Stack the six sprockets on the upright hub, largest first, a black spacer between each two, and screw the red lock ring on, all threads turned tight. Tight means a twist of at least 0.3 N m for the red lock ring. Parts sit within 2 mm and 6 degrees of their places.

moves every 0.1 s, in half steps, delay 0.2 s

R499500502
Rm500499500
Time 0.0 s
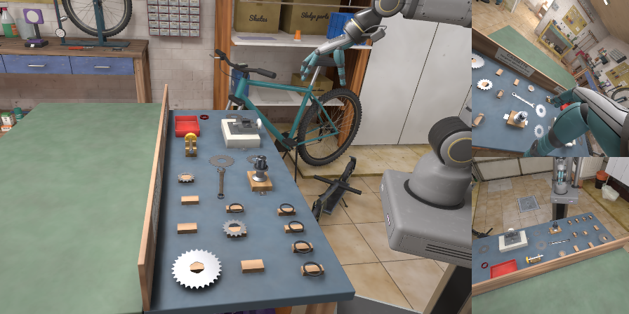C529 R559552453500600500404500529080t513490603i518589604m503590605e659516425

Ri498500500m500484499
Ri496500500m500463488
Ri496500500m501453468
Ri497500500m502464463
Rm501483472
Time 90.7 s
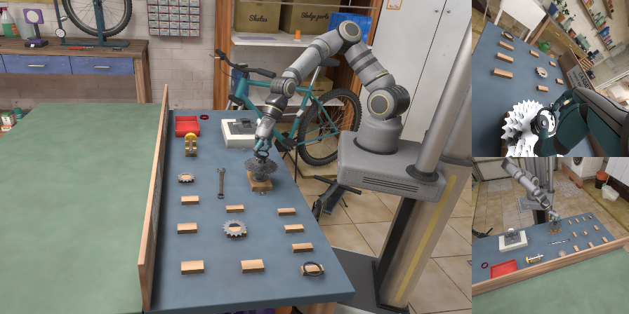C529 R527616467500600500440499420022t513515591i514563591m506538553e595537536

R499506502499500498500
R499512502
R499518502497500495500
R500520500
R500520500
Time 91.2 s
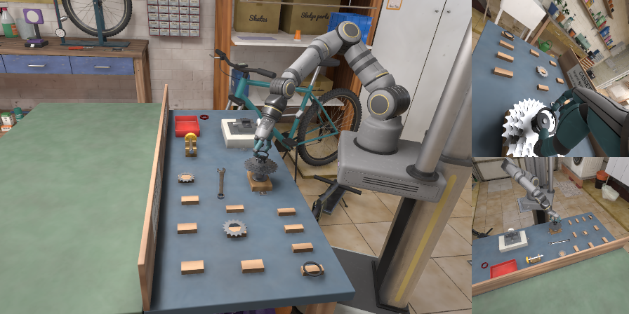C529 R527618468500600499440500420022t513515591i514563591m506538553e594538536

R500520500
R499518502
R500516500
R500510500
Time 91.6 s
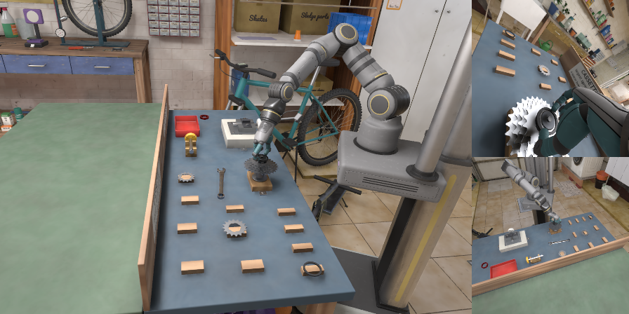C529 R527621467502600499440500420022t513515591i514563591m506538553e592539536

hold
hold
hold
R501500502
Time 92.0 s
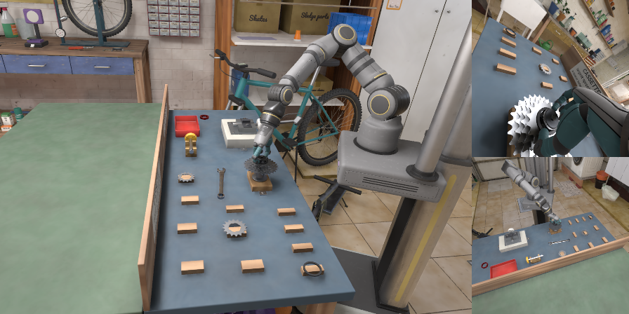C529 R527623467502600499440500420022t513515591i514563591m506538553e592540536

hold
Rt500507498i501493498
Rt500503500i500498500
R499494502t500499500i500501500
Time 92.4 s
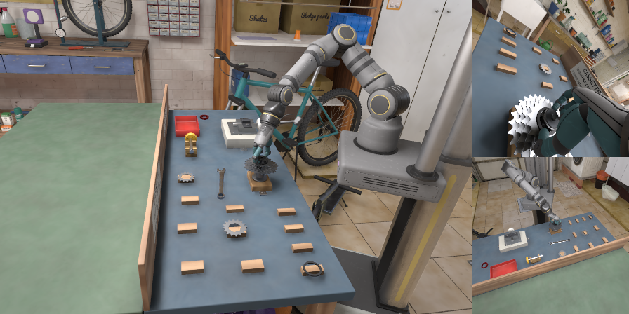C529 R527623467502600499440500420022t513515591i514563591m506538553e592540536

R499482502t500498500
R499466498t500497500i500502500
R495454482499504502500m500499503
R487450459499508502500m500500505
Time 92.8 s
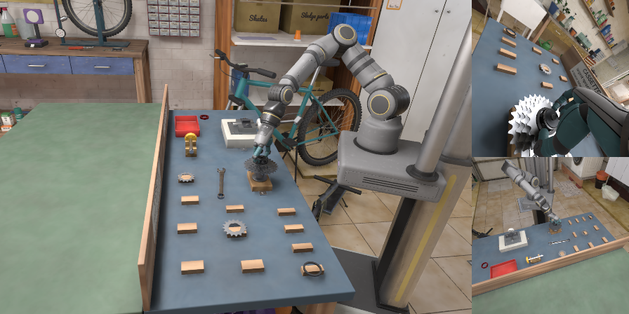C529 R527621468502600499440500420024t513514591i514564591m506538553e593539536

R479464425502514501500m500500505
R469484393502520501500m500500505
R465504373502524501500m500499504e454474369
R462516363501528502500m500499504e456484353
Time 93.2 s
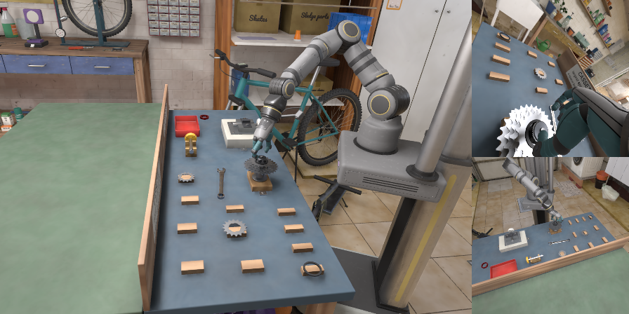C529 R525615461502600499437500423026t513513591i514565592m506538558e591534527

R462526361499532502500e460496346
R462534361499532504500e467510340
R462544363501532504500e472526341
R462552368501532504500
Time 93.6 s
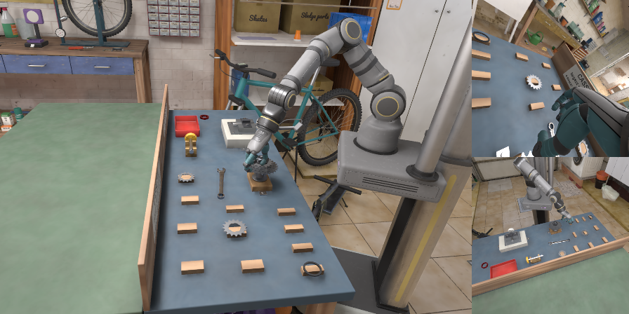C529 R519618440502600500426501433025t513513591i514565592m506536562e584533505

R465564379501528504500
R471570393501524504500
R479568423501518502500
R488560450501512502500
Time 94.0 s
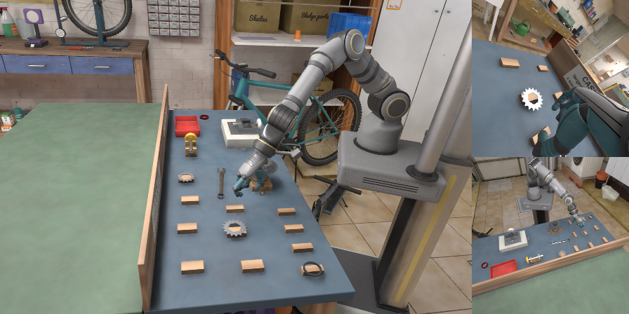C529 R514626420501600500416501446025t513513591i514565592m506536562e580541484

R493542475
hold
hold
hold
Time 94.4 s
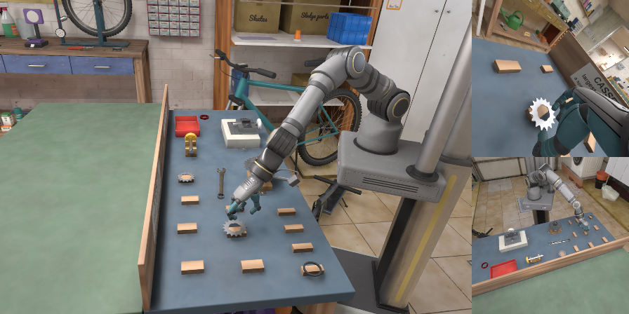C529 R512635412500600500413501451025t513513591i514565592m506536562e579547475

hold
hold
R499504502t501503500i500497500
R499510502t501505500i500495500
R499514502
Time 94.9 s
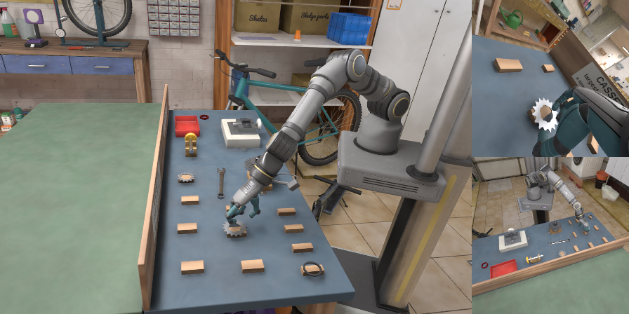C529 R511636411500600500413500451025t513513591i514565592m506536562e579548475

R501514502i500495500
R501514502i500496500
R501512502t500502500
R501512502t500503500i500498500
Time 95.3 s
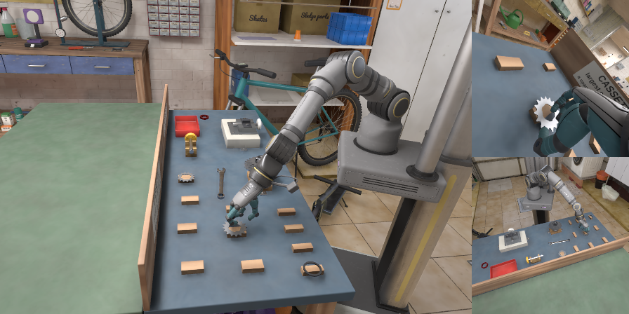C529 R511638411500600500413500451018t514517591i514559592m506536562e579549474

R499510502t500504500
R499510502t500501499i500497499
Rt500501500i500499500
R499504502t500501499i500498499
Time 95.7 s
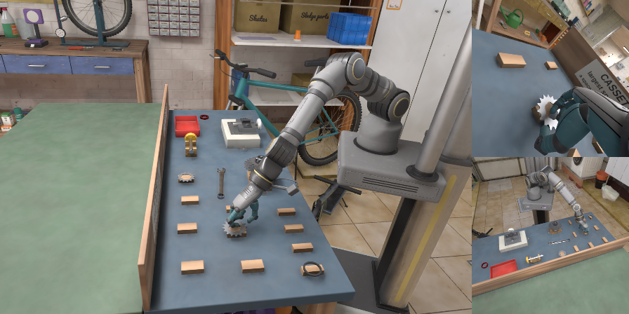C529 R512640411500600500413500451013t514521591i514557592m506536562e579549473

Rt501501500i500501500
Ri500502501
hold
hold
Rt500505500i500496501
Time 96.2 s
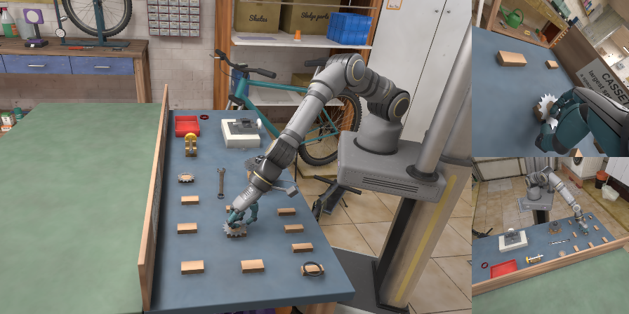C529 R511641411500600500413500451011t515522591i515556591m506536562e579550473

hold
Ri500496501
Rt500503500i500495500
Ri501495500
Ri501495500
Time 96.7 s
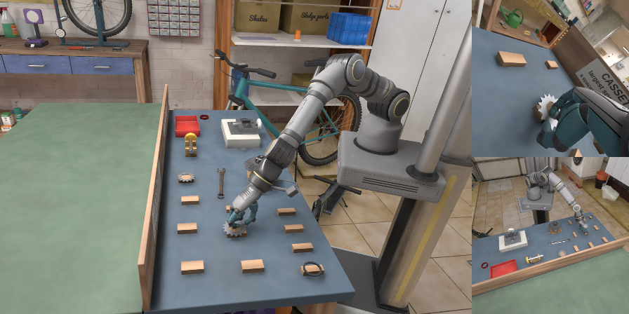C529 R511641411500600500413500451004t515527591i515551591m506536562e579550473

Rt500499499i500499499
Rt501504497i501496497m500500498
Rt501508496i501493496m500500497
Rt501508496
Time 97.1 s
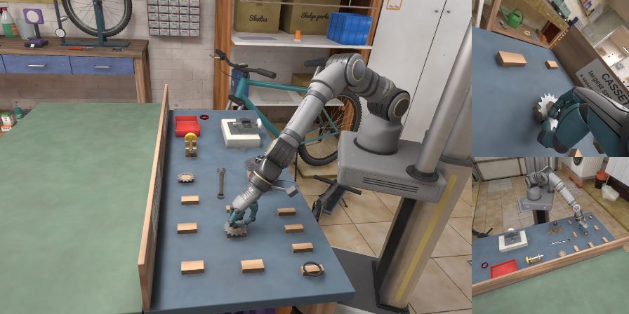C529 R511641411500600500413500451004t515526590i515549591m506537562e579550473

Rt501509496i501491496m500500497
Rm500500497
hold
Rm500500497
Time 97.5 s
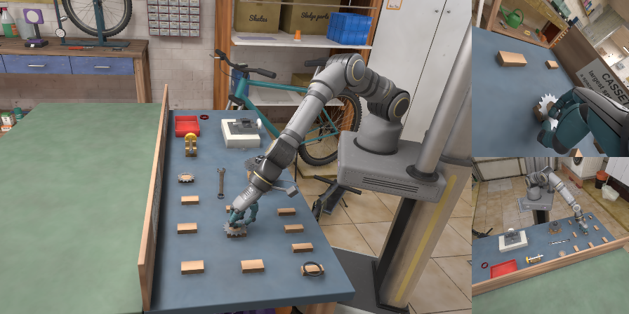C529 R511641411500600500413500451004t515526590i515549591m506537558e579550473

hold
hold
R501486504t501510496m500500498
R503468509
R508442528498496499500
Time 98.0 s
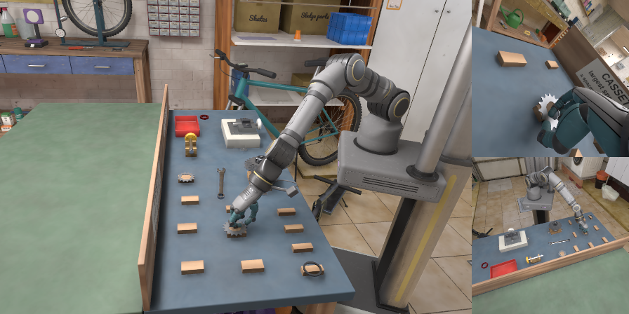C529 R511641411500600500413500451004t515527590i515549591m506537555e579550473

R516422553498492499500i502491495m500501499
R524412580500486500500
R532412603500482500500
R539422620500478500500
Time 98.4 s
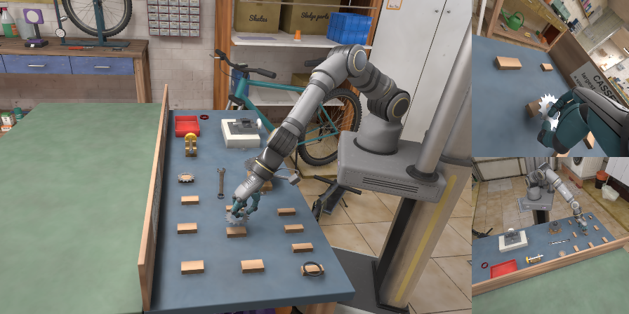C529 R513631417500600500414500449004t515527591i515549592m506537553e581541481

R543430630500476500500
R545442637500476500500
R546450639501476498500
R547458643501476498500e550486653
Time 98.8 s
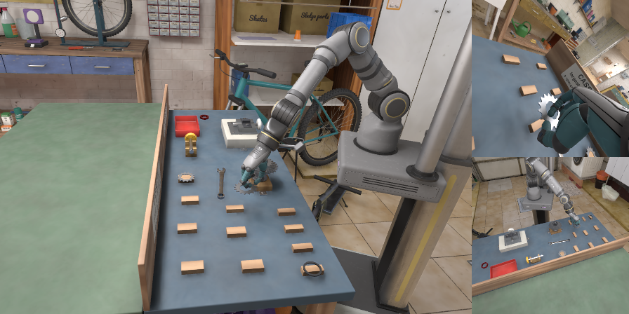C529 R519620436500600499421499439004t515527591i516549592m506538553e587530499

R547466643501476498500e556500656
R546476641500478500500e560514649
R542488632500480500500
R534504604500486500500
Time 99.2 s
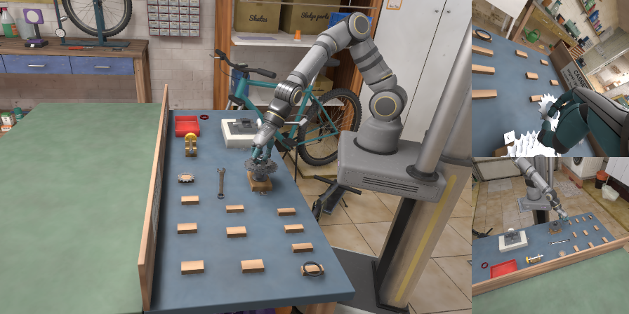C529 R526614458500600500429500430004t515527591i516549592m506538553e595529522

R522516571500490500500
R513518539
hold
hold
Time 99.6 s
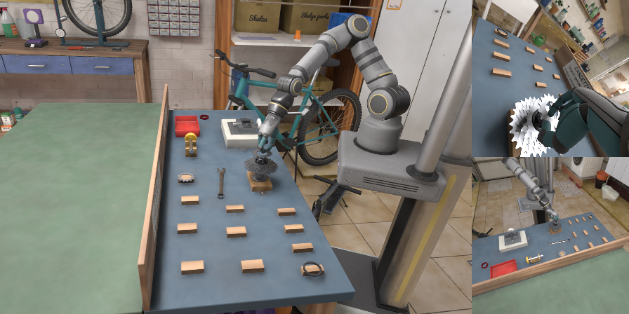C529 R530616471500600500433500425004t515527591i516549592m506538553e600532535

hold
hold
R498506499503502503500
R498512499506506508500
R500514500508506509500
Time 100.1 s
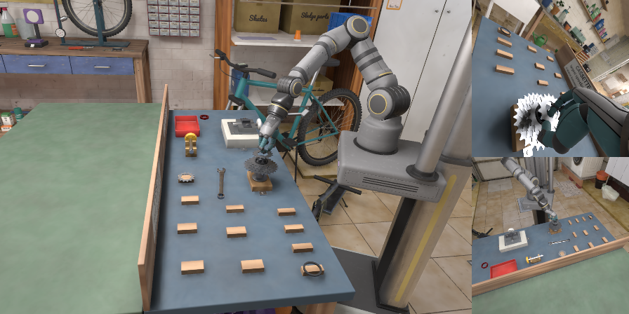C529 R530617472500600500434500425004t515527591i516549592m506538553e600532535

R499512502
R499508502
hold
hold
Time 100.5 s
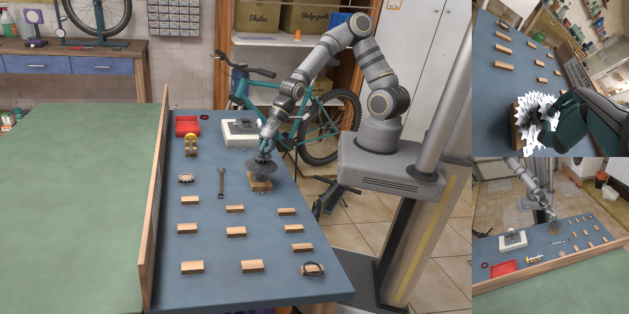C529 R530619472496600504432500427004t515527591i516549592m506538553e601529530

hold
Rt501507496i501493496
Rt500502499i500498499
Rt500499500i500501500
Ri500502500
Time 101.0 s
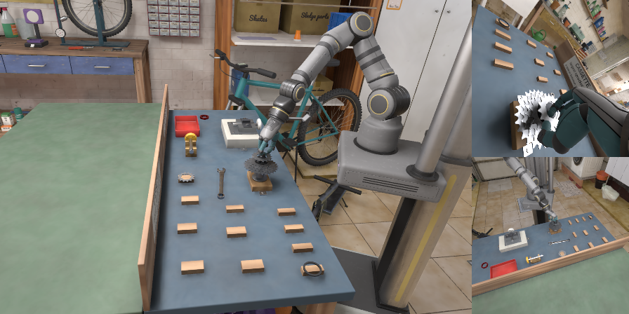C529 R530619472496600504432500427004t515527591i516549592m506538553e601529530

Rt500498500i500503500
Rt500497500i500504500
R500500500t499494500i499508500m500500501
Rt499490501i498515500m500499505
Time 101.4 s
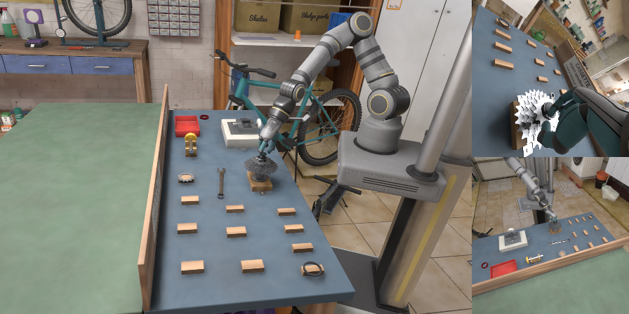C529 R530619472496600504432500427006t515526591i516550591m506538553e601529530

Rt498487501i497521499m500500505
Ri497521499m500500505
Rt498494499i496521500m500500505
Rt499498499i496521501
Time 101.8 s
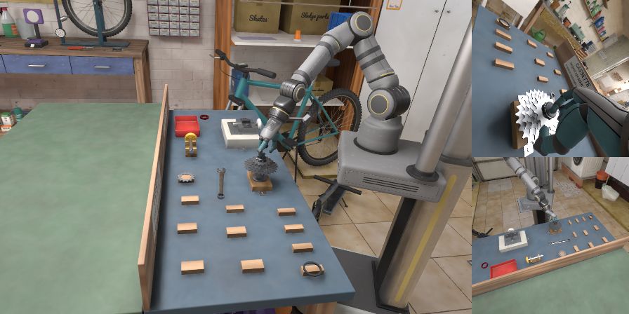C529 R531619472496600504432500427021t513514592i515559589m506537557e601529530

Rt500499499i496522501
Ri496523501
Rt501500500i496524501m499500501
Ri496525501
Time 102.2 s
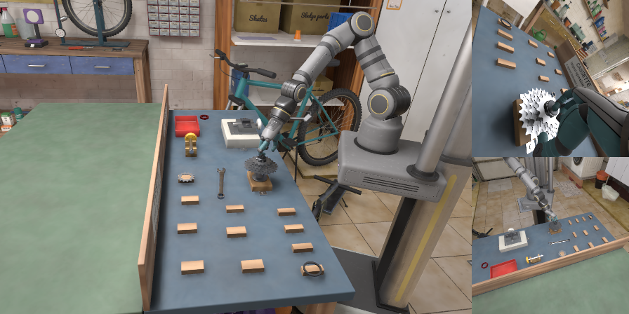C529 R532619473496600504432500427026t513511591i514562588m505537562e601529530

Ri495526501m500500501
R488496492i495527501
R488494492i495528500
R486490492i495529500
R486486490i495530499
R487476481i495531499
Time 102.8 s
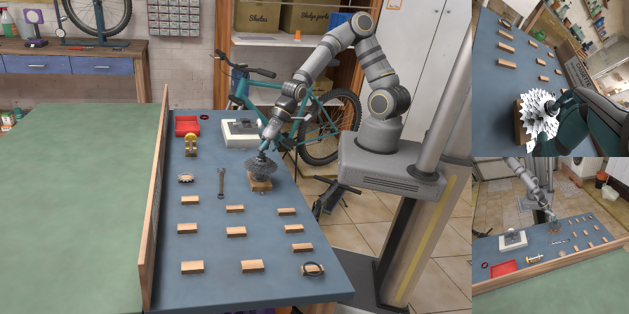C529 R532619473496600504432500427027t513511591i514563590m505537563e601529531

R488468469498498501500i495531498
R503474442i499509499
R516478419498494499500i502483501
R524488392498492499500i503477502
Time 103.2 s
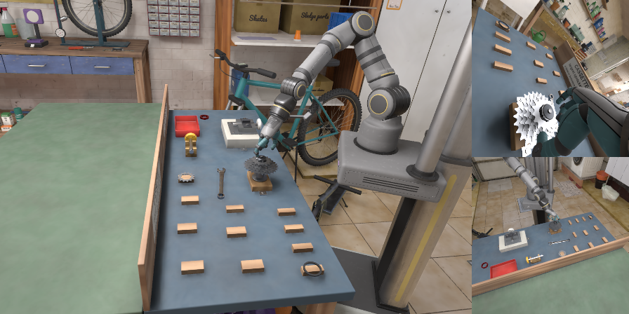C529 R530616470496600504432500426041t513511591i510593590m505537563e601528529

R527496374499490498500i502483500
R527504366499490498500i501491500
R529508362499488498500
R529512362498488499500
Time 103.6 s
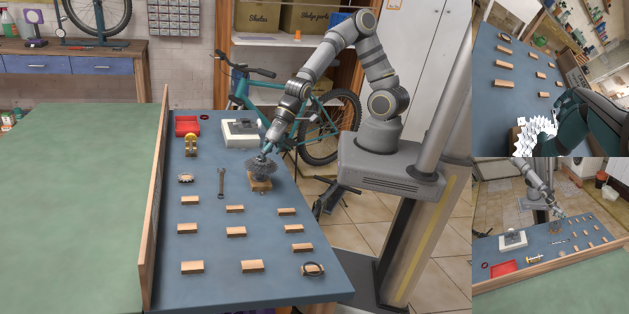C529 R534614454497600503435500424030t513511591i513570592m505537563e598525518

R529514361498486499500
R531518361498486499500
R531520361498486499500
R531524363499486498500
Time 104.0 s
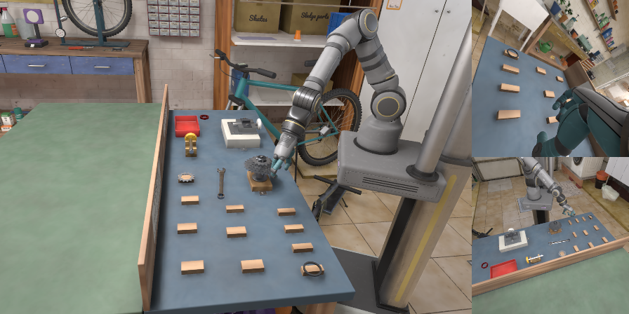C529 R538616433498600502440500420029t513511591i513568592m505537563e593526503

R531526363499486498500e466538412
R530530365499488498500e466546412
R530534365498488499500
R529538367498488499500
